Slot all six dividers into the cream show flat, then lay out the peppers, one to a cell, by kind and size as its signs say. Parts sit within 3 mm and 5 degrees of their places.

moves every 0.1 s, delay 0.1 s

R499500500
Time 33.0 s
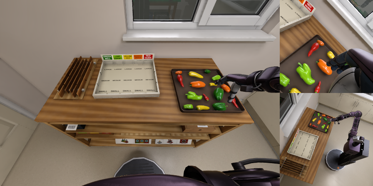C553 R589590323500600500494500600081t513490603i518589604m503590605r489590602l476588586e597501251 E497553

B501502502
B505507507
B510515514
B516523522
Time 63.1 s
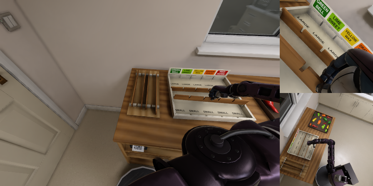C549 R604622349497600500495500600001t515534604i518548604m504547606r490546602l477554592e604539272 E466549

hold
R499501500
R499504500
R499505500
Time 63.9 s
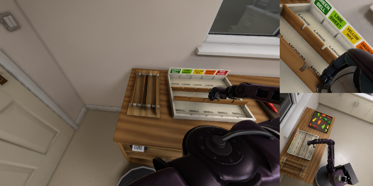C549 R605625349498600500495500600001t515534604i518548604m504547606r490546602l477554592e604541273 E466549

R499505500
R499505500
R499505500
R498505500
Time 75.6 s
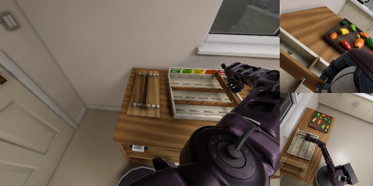C549 R639622368501599517600499498001t514534604i518547604m503547605r490549602l477554592e593554300 E466549

hold
R498499499
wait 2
R498500499
R498503500
R498505500
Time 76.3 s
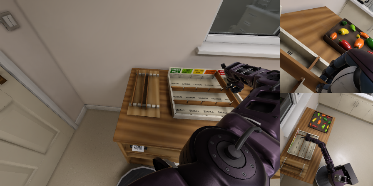C549 R638622368501599517600499498001t514534604i518547604m503547605r490549602l477554592e593554300 E466549

R499505500
R499504500
R498504500
R498505499
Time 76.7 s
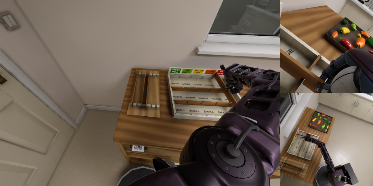C549 R638624368501599517600499498001t514534604i518547604m503547605r490549602l477554592e592554301 E466549

R498505498
R498505499
R498505499
R499505499501500500500
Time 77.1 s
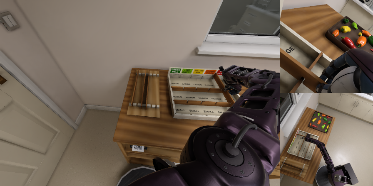C549 R638627368501599517600499498001t514534604i518547604m503547605r490549602l477554592e591555303 E466549

R499505498
R499505498
R498505499
R498505499
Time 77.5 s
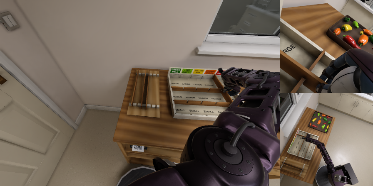C549 R638629368501598518600499498001t514534604i518547604m503547605r490549602l477554592e591555303 E466549

R498504499
R498504498
R498505499
R498504499
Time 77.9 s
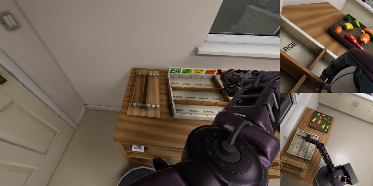C549 R638632368501598517600499498001t514534604i518547604m503547605r490549602l477554592e590556305 E466549

hold
hold
Rt501511496i499493497m500500501
R498498499t500503499i500498499m500500501
R499490499t500499500i500501500m500501500r500501500l500501500
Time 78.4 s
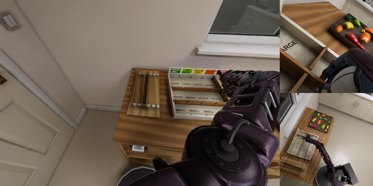C549 R638633368501598518600499498001t514534604i518547604m503547605r490549602l477554592e589557306 E466549

R498481499t500496500i500503500m500503499r500504500l500504500e507491492
R493473499500497500500r500502500l500501500e512489485
R487471499500492500500m500502500e515489479
R473478502499483500500t500497500i500499500l500498500e516492475
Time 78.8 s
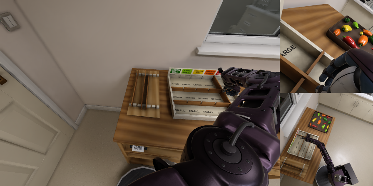C549 R637628368501598517600499500007t514531604i518550604m503550605r490551602l477556592e592555302 E466549

R460487504498474500500t499498500i500499500e514493476
R449494506498467499500t499498500i500500501r499501500e511493480
R445497506498464499500
R443499507498463500500
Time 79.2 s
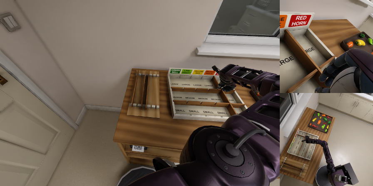C549 R623622369496599515595499532010t513528604i518550605m503551605r490551602l476554592e598552292 E466549

R443500507498462500500
R443500507498463499500l500499500
R443500507499463499500
R442500507499463499500
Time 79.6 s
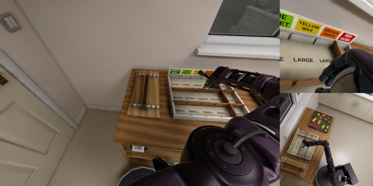C549 R601622372492599509566499575011t513527604i518551606m503551605r489552602l476554592e599551289 E466549

R443500507499463499500
R443500507499463499500e493505513
R443500507499463499500
R442500507500463498500
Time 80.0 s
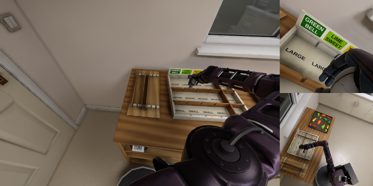C549 R578621375491600502519499598011t513528604i518551606m503551605r489552602l476553592e598550293 E466549

R443500506500463498500
R442500506500463498500
R443500506501463498500
R443499507502463498500
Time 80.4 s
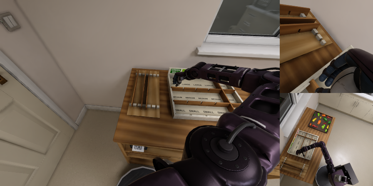C549 R555621378494600498468500595011t513528604i518551606m503551605r489552602l476553592e593552301 E466549

R443499506502462498500
R443499506501462498500
R442500505501462499500
R443500505502463499500
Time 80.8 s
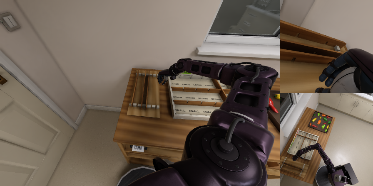C549 R532621381498600497424500565011t513528604i518551606m503551605r489552602l476553592e582556313 E466549

R446501505502465499500
R454505504502470499500
R465511503502477500500e462510519
R481515501502487500500
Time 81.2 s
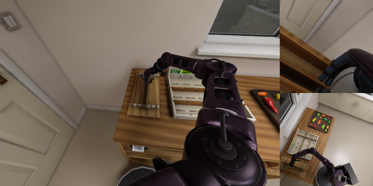C549 R510622383500600499403500522011t513528604i518551606m503551605r489552602l476553592e565561325 E466549

R493515500501495500500
R500510499
hold
R500500499
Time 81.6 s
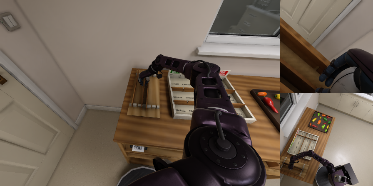C549 R505628384500600500401500511011t513528604i518551606m503551605r489552602l476553592e558564328 E466549

hold
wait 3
R500499498
hold
hold
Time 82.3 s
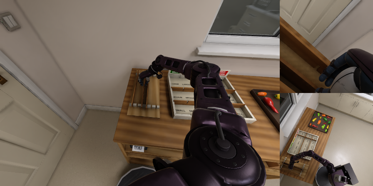C549 R506628384500600500401500511011t513528604i518551606m503551605r489552602l476553592e558564328 E466549

R500499499
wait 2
R500504499
R500510499
R500513499
R500512499
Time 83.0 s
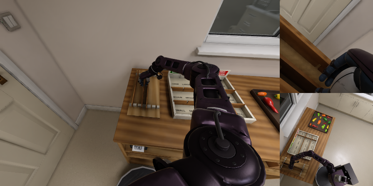C549 R506630384500600500401500511011t513528604i518551606m503551605r489552602l476553592e558565328 E466549

hold
R500502498
hold
hold
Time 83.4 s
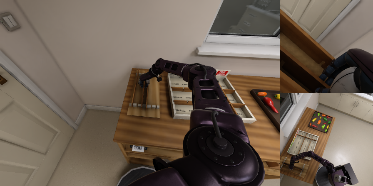C549 R506633384500600500401500511011t513528604i518551606m503551605r489552602l476553592e557567328 E466549

hold
R499499499t501512498i500491497m500496500r500496500
hold
Ri499492497
Rt501513496i499492497m500498500
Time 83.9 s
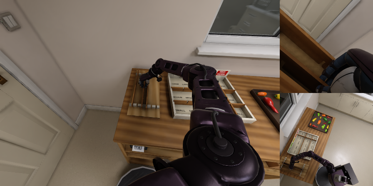C549 R506633384500600500401500511003t514533604i518547605m503549605r489549602l476553592e557567328 E466549

Rt502517494m500496499
Rt502516494m500495499
Ri499491496m500494497r501499500
Rm501492496r501498500
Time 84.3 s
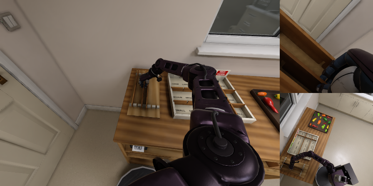C549 R506633384500600500401500511001t514534604i518548605m503548606r489549602l476553592e557567328 E466549

hold
hold
R500492499
R500483499500499500500
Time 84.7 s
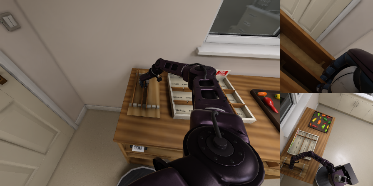C549 R506633384500600500401500511001t514534604i518547604m504548606r490548603l476553592e557567328 E466549

R500468499500498500500
R501460498500497500500
R507461494500495500500
R516470488500494500500m499500500r500501500
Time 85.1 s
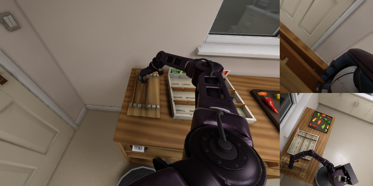C549 R506621383500600500400500507001t514534604i517548605m504547605r490547602l476553592e559562328 E466549

R530481479500492500500
R542490472500489500500m499499499
R545499473500489500500m499497498
R541504480500490500500m500495497
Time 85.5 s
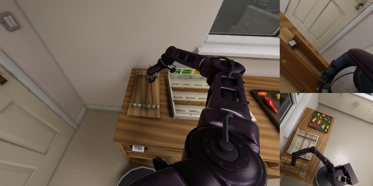C549 R520614375500600500400500495001t514534604i517548605m503549606r490549602l476553592e571558322 E466549

R526508492500494500500m501494497
R513508502500497500500e498500503
R503506504
hold
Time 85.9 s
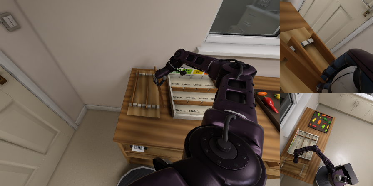C549 R529617373500600500401500487001t514534604i517548605m503548605r490549602l476553592e576557319 E466549

R500500499500500499500
hold
hold
B497497495
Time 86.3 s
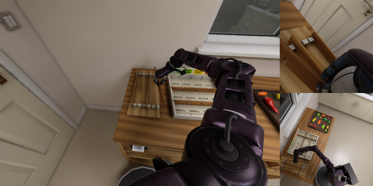C549 R530617373500600500401500487001t514534604i517548605m503548605r490549602l476553592e575557319 E466549

B490488481
B480477463
B472469450
B471468448
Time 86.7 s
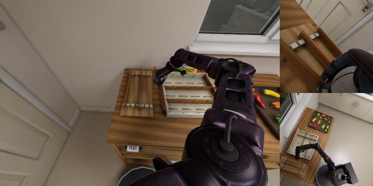C549 R531617373501600500401501487001t514534604i517548605m503548605r490549602l476553592e574557320 E466549

B476474458
B486485475
hold
hold
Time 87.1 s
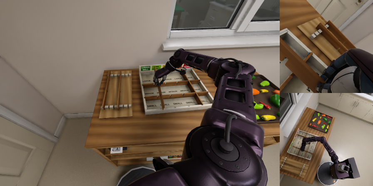C549 R528617373500600501401500487001t514534604i517548605m503548605r490549602l476553592e572557320 E466549

hold
hold
hold
hold
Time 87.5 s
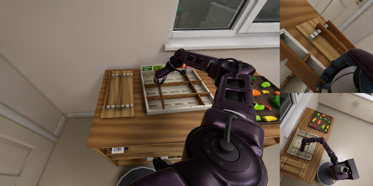C549 R530617373500600500401500487001t514534604i517548605m503548605r490549602l476553592e576557319 E466549

hold
hold
hold
hold
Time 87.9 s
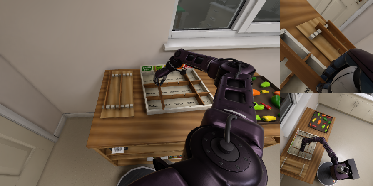C549 R530617373500600500401500487001t514534604i517548605m503548605r490549602l476553592e575557319 E466549

R499501504500499500500
R497504508500498500500
R496507512500497500500
R496508513500496500500
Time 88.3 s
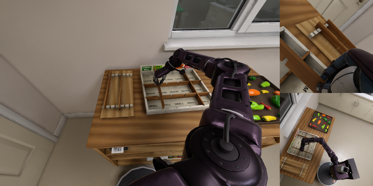C549 R529618375500600500401500485001t514534604i517548605m503548605r490549602l476553592e573558321 E466549

R497509510
R498508506
R499505502
R499501499501499499500
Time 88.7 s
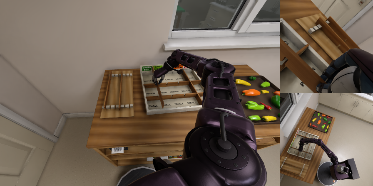C549 R528622379500600500402500482001t514534604i517548605m503548605r490549602l476553592e566561324 E466549

hold
R500499499500500500500
hold
hold
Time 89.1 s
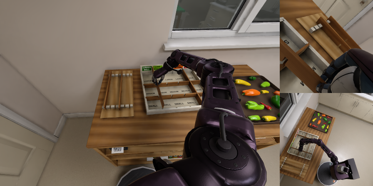C549 R528622380500600500402500482001t514534604i517548605m503548605r490549602l476553592e566561325 E466549

hold
R500500499
R499502500
R499504500
R499505500
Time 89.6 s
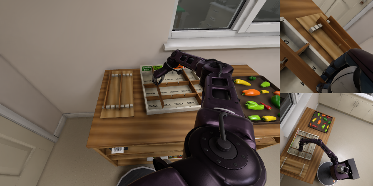C549 R528623380500600500402500482001t514534604i517548605m503548605r490549602l476553592e565561325 E466549

R499505499
R499506499
R499506500
R499506500
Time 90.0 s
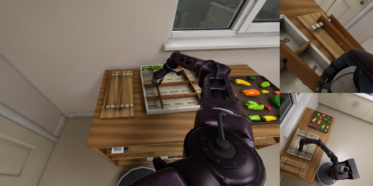C549 R528625380500600500402500482001t514534604i517548605m503548605r490549602l476553592e564563325 E466549

R500505499
R500505499
R500506499
R499506499
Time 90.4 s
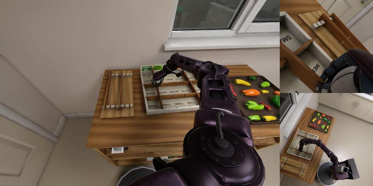C549 R528628380500600500402500482001t515534604i518548605m503548605r490549602l476553592e564564326 E466549

R499505499
R499505499
R499505499
R499506499
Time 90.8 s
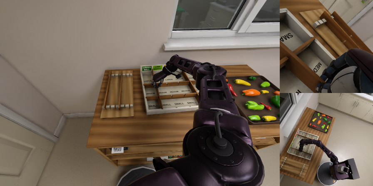C549 R528630380500600500402500482001t515534604i517548605m503548605r490549602l476553592e563565326 E466549

R499506499
R500505499
R500503499
hold
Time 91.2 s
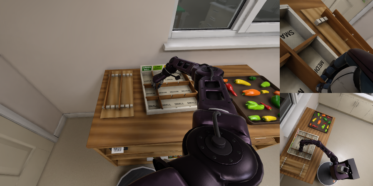C549 R528633380500600500402500482001t514534604i517548605m503548605r490549602l476553592e562567326 E466549

hold
Rt501510496i500493497m500499500
R500499499t500503499i500498499m500499500
R500491499t500499500i500501500m500501500r500501500l500501500
R500482499t500497500i500503500m500503499r500504500l500504500
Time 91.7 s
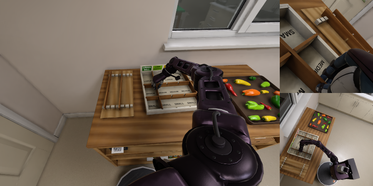C549 R528633380500600500402500482002t514534604i518549604m503548606r490549602l476553592e562567326 E466549

R505474499499502500500t500497500i500503500r500503500l500501500
R513471498498506500500m500502500
R530477498496514500500t499496500i500500501
R546486497495521500500i500498500
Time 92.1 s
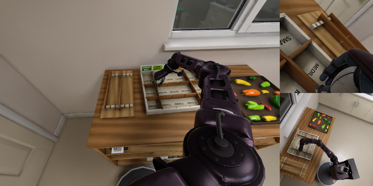C549 R531624380500600499401500485008t514531604i518552605m503551605r490552602l476555592e566563324 E466549

R553496497494524500500i500499500
R551502497494523500500t499499500l501499500
R536508498495517501500
R520510499497509501500
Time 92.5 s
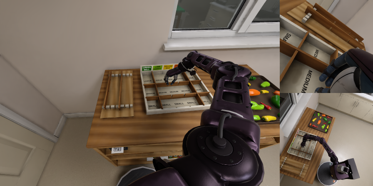C549 R550622379499600491401500516011t513528604i518551605m503551605r490552602l476554592e575560319 E466549

R507507499499504500500
hold
hold
R500499499
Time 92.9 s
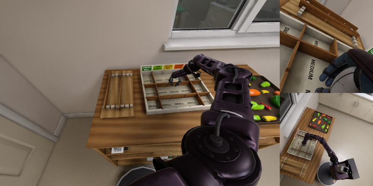C549 R556625379497599488403500525011t513528604i518551605m503551605r490552602l477553592e576561318 E466549

hold
hold
B503503504
B510511517
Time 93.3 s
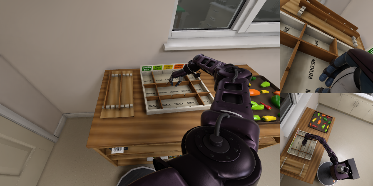C549 R556625379497599488403500525011t513528604i518551605m503551605r490552602l477553592e576561318 E466549

B519523535
B528535551
B534543562
B537546567
